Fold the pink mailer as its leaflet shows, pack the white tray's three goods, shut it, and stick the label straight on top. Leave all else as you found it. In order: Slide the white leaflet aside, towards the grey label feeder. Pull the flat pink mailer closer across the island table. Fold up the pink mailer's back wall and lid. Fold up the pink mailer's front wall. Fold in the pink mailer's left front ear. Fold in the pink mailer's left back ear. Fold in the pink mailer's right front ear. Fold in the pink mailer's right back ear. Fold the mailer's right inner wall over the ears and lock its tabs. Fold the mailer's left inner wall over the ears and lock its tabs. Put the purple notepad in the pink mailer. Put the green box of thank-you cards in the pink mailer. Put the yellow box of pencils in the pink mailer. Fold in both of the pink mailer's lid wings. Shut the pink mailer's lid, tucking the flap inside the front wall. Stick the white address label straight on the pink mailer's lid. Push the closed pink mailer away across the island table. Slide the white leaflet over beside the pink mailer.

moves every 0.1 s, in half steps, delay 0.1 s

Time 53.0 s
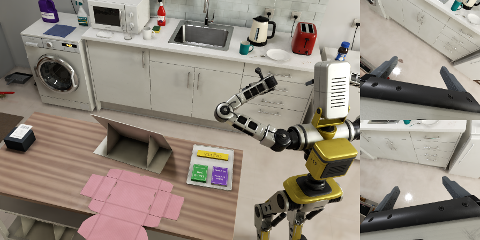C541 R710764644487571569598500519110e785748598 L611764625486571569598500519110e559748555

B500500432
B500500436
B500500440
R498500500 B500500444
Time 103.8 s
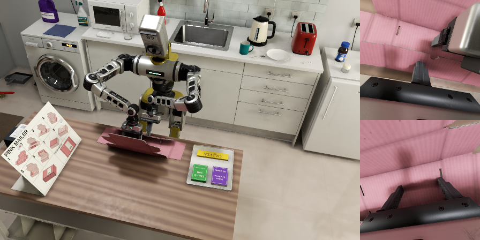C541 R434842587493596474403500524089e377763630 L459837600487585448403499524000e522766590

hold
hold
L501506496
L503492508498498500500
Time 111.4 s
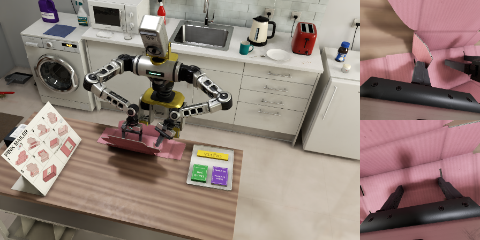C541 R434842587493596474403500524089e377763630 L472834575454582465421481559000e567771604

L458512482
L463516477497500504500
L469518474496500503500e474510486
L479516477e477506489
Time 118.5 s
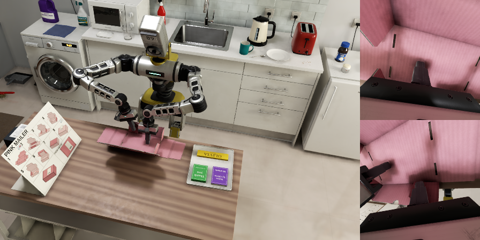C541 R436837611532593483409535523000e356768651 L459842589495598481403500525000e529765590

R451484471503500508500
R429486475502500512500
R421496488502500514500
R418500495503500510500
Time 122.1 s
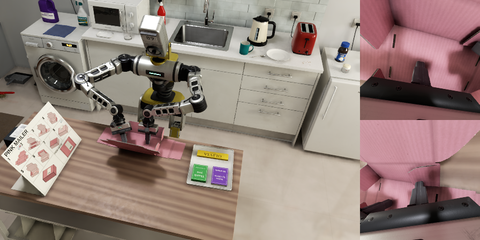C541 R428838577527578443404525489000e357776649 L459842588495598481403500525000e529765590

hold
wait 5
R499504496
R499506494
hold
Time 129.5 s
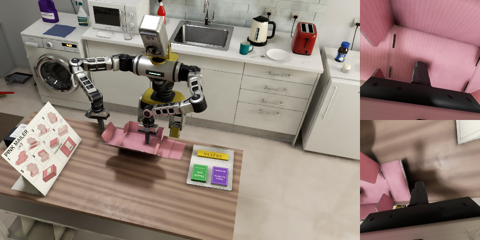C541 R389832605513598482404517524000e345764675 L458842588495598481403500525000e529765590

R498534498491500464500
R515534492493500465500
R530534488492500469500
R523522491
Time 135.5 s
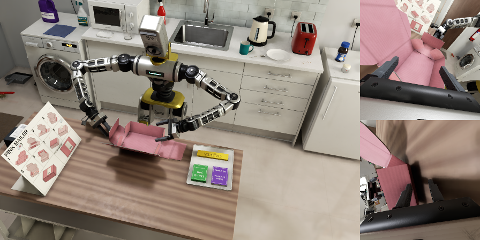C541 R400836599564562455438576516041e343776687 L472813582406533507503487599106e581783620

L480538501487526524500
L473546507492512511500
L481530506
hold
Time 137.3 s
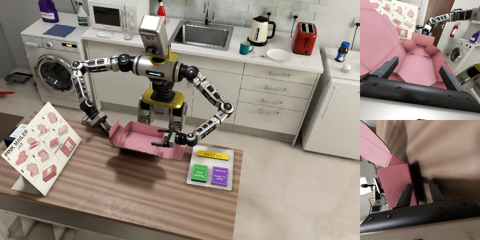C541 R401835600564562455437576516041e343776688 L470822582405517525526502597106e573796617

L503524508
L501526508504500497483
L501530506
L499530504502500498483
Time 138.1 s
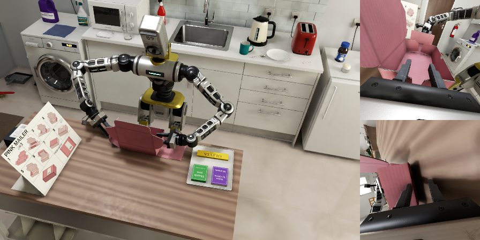C541 R401835600564562455437576516041e343776688 L470825584405516525525501597045e573797617

L500538502503500496500
hold
L500524502
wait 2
R505500495
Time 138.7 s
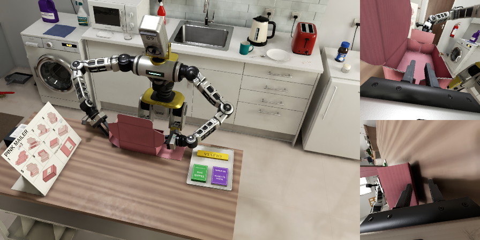C541 R401835600564562455437576516041e343776688 L470827584404516525525501597025e573798618

R513500492
R540498485499500496500
R561496480499500494500
R557488483501500494500
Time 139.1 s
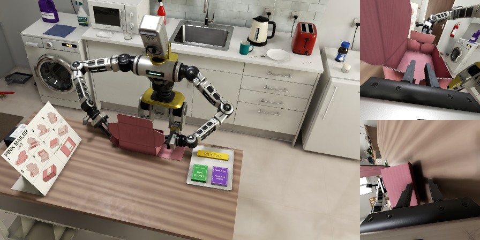C541 R404834599565561454438577515041e343776686 L470827584404516525525501597025e573798618

R546484490502498498500e504490472
R539480491e504484472
R539480491
R541482491505498511500
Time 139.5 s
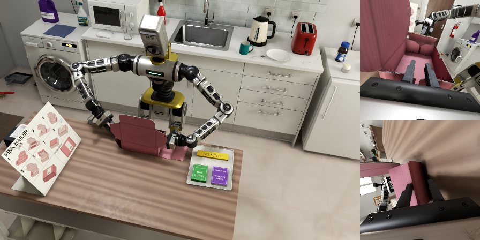C541 R413829596567559454441579515041e343774681 L470827584405516525526501597025e573798618

R541486491506500519500
R536492491507500525500
R527500491509500527500
R521504491508500529500
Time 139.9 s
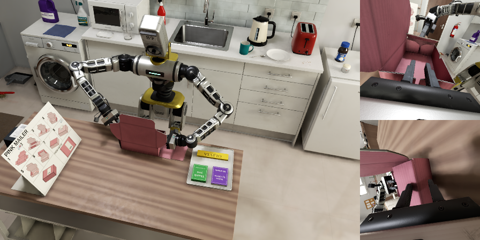C541 R421826594560567456432571517041e345768672 L470827584405516525526501597025e573798617

R517506492508500531500
R513508494510500534500e530464441
R511510495509500536500
R507514495509500536500
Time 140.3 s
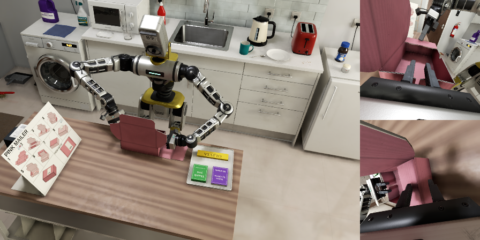C541 R425826593542582461418553521041e350761661 L470827584405516525526501597025e573798618

R504516497509500536500
R503518496509502536500
R503518496507502535500
R501520494502502534500
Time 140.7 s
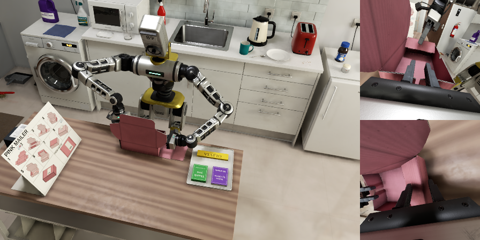C541 R426829593519592466407528524041e358756649 L470827584405516525525501597025e573798618

R497524492496502534500e548484454
R494528487488502531500
R492526481480502528492
R491520479477502519500
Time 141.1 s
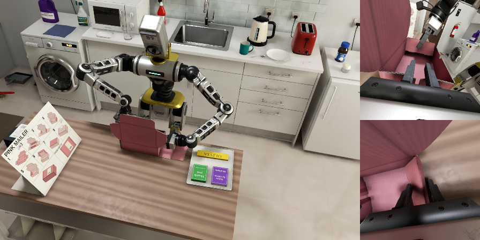C541 R426833592497593463403506524042e368753639 L470827584404516525525501597025e573798617

R484516482478502513483
R475512491483500508500
R470508496489500505500
R472506500
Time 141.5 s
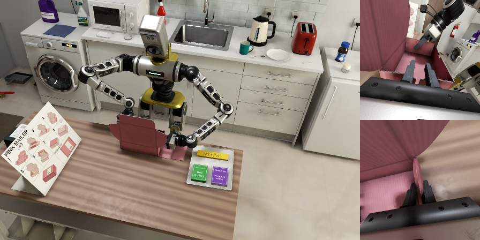C541 R424835589488585448403501524018e370755637 L470827584404516525525501597025e573798617

hold
hold
hold
R492506499502502502491
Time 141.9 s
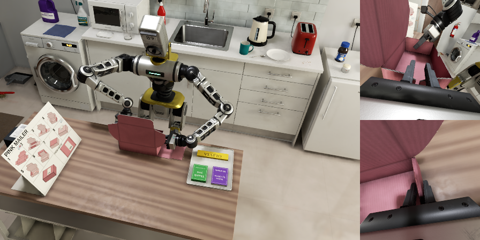C541 R422835589488584447403501524018e368755638 L470827584405516525526501597025e573798617

R494508499502498502500
R496510497502496502500
R498510498502496502500
R498510498
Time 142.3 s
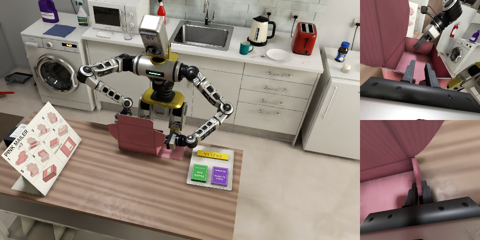C541 R422836589488583446403500523012e368755638 L470827584405516525526501597025e573798617

R498518498e503502496
R498526498e507508493
R500534498
R500538498
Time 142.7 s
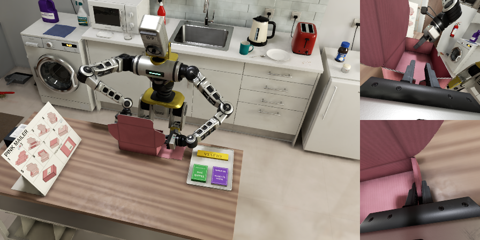C541 R421837589487583445402500522011e369755638 L470827584405516525525501597025e573798617

R500542498
R500544498
R501546496
R501548496
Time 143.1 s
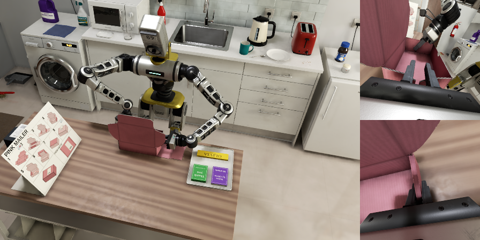C541 R421839589487585448403499523011e369757637 L470827584405516525525501597025e573798617

hold
R501540494
R501514494
R499490492e497494504
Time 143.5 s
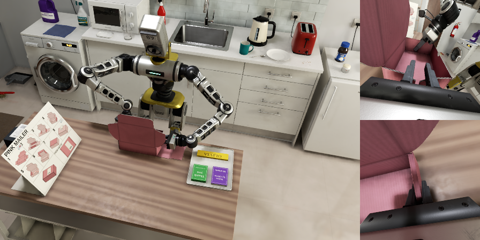C541 R421839590488586451403499523011e369757637 L470827584405516525525501597025e573798617

R501484492
R501488492488498500497
R503504496
R503514496
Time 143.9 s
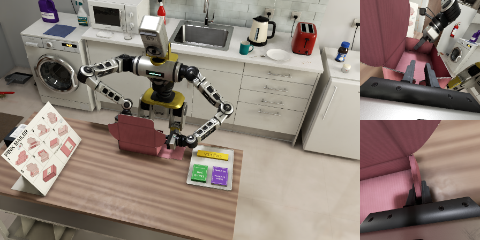C541 R421838589488585449403500523009e369755638 L470827584405516525525501597025e573798618

hold
R503514496496498501500
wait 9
R503506496
R503500496496498499507
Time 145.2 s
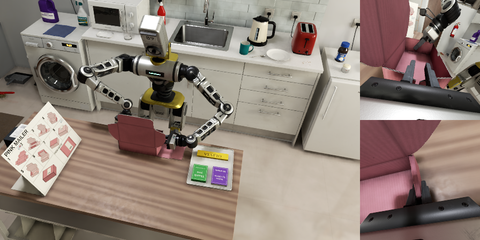C541 R421838589488585448403500522009e369756638 L470827584405516525525501597025e573798618

R503498496
R500498498 L502524502503500496497
R498496498
R498494498
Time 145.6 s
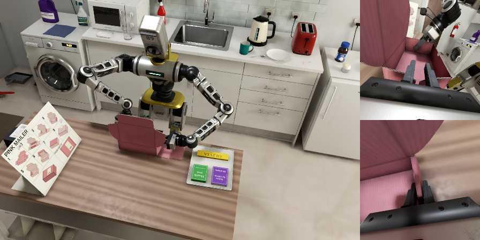C541 R421837589489584447402500521016e368756638 L470827584405516525525501597021e573798618

R498494498 L502522500500500498500
hold
L500522500
R500502498
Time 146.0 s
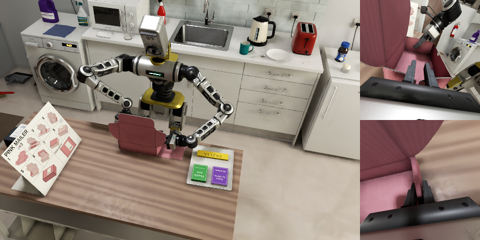C541 R421836589488584446402500522016e368755639 L470827584405516525526501597021e573798618

hold
hold
hold
hold
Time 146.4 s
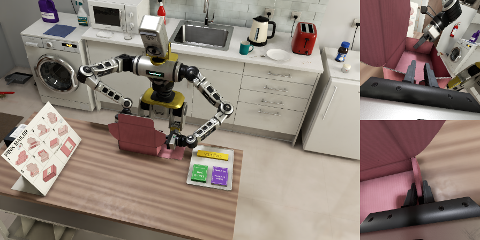C541 R421836589488584446402500522016e368755638 L470827584405516525526501597021e573798618

R499502496
hold
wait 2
R498506498502500500493
hold
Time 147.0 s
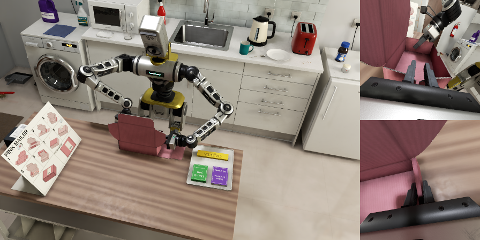C541 R421836589488584446402500522016e368755638 L470827584405516525526501597021e573798618

R500506498500498500500
hold
R500514498
R500522498
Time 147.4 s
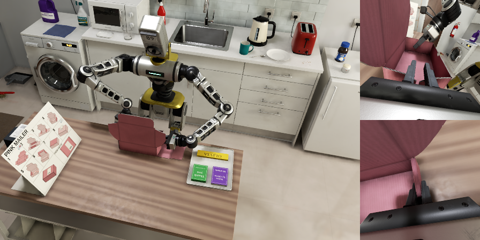C541 R421836589488584446402500521009e368755639 L470827584405516525526501597021e573798617

R500530498
R500534498e505514493
R500538498
R500544498
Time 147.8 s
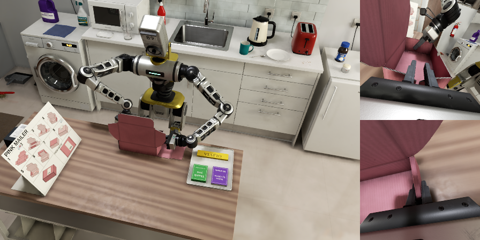C541 R421838589488584447402500522009e368756638 L470827584405516525526501597021e573798617

R500546498
R501548496
hold
hold
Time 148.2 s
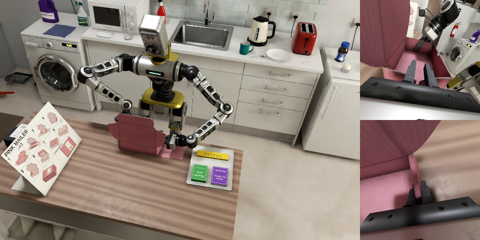C541 R421839589489585449402500522010e369757638 L470827584405516525526501597021e573798617

R499544494
hold
hold
R499542494490498503496
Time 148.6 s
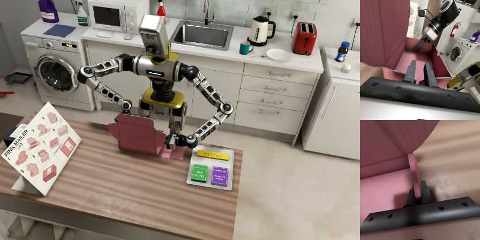C541 R421840589489586451402500522010e369757638 L470827584405516525525501597021e573798617

hold
hold
R499542492490498503504
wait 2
R499538492
R499530494
R499522494
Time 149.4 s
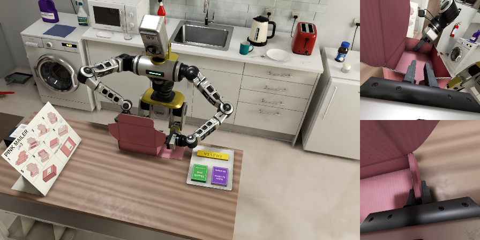C541 R421840589489586451402500522009e369757638 L470827584405516525525501597021e573798617

R499514492
R499506492
R499500492
R499494492 L502522500
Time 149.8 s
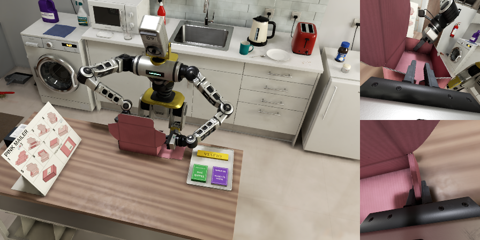C541 R421840589489587451402500522009e368757638 L470827584405516525525501597021e573798618

R499488492
R499486492e500492502
hold
hold
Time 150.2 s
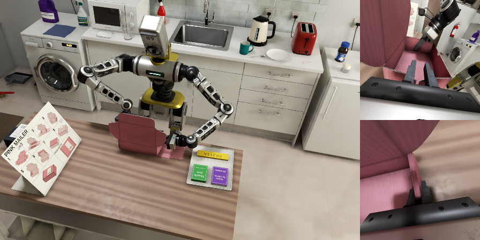C541 R421838589488587451402499522009e369755638 L470827584405516525525501597021e573798618

hold
R499496492488496500510
R499496492488496500508
hold
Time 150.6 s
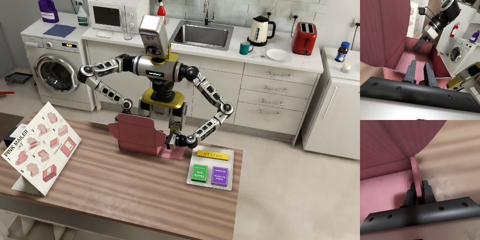C541 R421837589488585449402499521019e369755638 L470827584405516525526501597021e573798618

hold
R498500498
R498498498
R500496498
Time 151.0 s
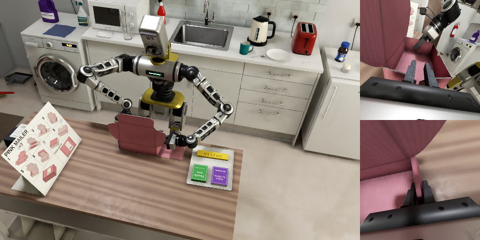C541 R421837589488584447402500521017e368755638 L470827584405516525526501597021e573798618

hold
hold
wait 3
R497502490
R495502479
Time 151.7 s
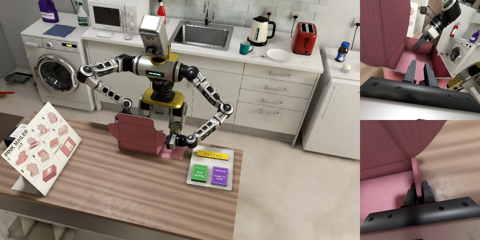C541 R421836589489584446402500520017e368755638 L470827584405516525526501597021e573798618

R493502475
R495502477
R498500484
hold
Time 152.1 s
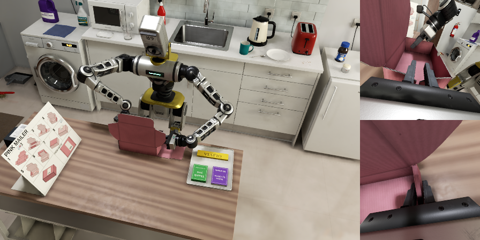C541 R420837585489584447402500520017e369755638 L470827584405516525526501597021e573798618

hold
R498502498500500500492
hold
hold
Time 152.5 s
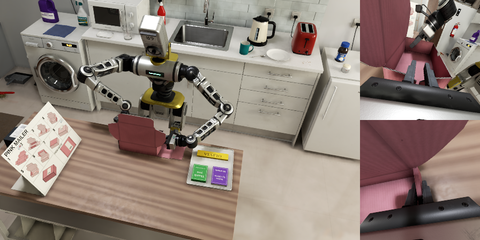C541 R420836584488584447402500521009e369755638 L470827584405516525526501597021e573798618

R500502498
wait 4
R500512498
R500522498
R500522500
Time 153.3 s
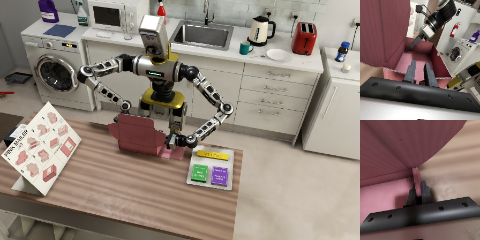C541 R420837584488583446402499521009e369756638 L470827584405516525526501597021e573798617

R502518500
hold
hold
hold
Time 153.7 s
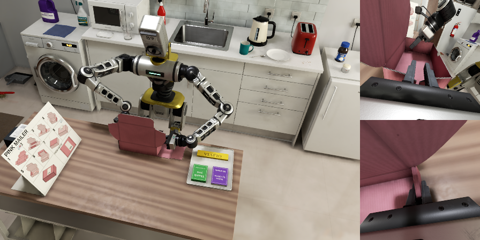C541 R420838584488584447402499521009e369756637 L470827584405516525526501597021e573798617

R500522498
R500530498e503512494
R500530498
hold
R500528498
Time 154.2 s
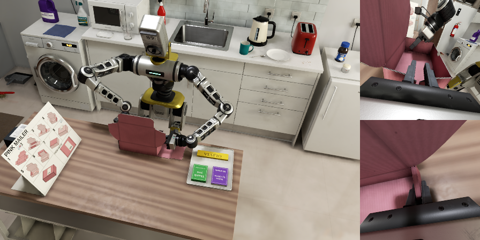C541 R420838584488584448402500521010e369756637 L470827584405516525526501597021e573798617

hold
hold
hold
hold
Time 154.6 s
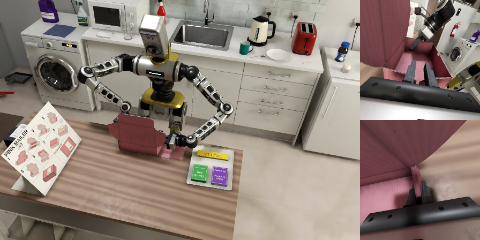C541 R420839584489585449402500521009e369756637 L470827584405516525525501597021e573798617

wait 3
R498516498
R498506498
R498496498
R496488497
R494488497
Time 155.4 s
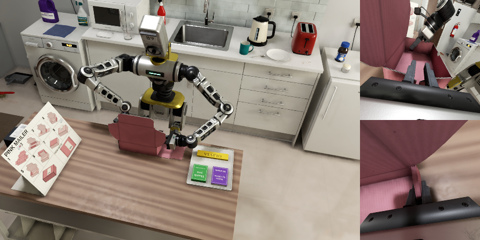C541 R420838584489585449402500521010e369756637 L470827584405516525526501597021e573798618

R492492497
hold
hold
R494508497
